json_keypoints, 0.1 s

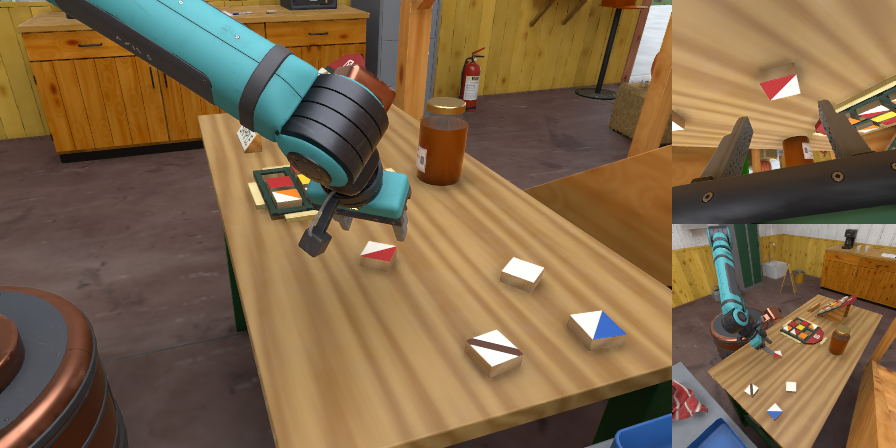R 825 -16 76, 20 59 -78, -95 31 0, 67. Camera 815 -597 404, -6 87 -49, 100 7 0
{"arm": {"points": [801.9, -87.0, 170.0, 866.7, -30.0, 76.0, 784.1, -2.6, 75.9]}}

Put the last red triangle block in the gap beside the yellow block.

{"arm": {"points": [804.7, -89.7, 160.3, 867.7, -30.9, 66.1, 784.3, -5.9, 66.2]}}
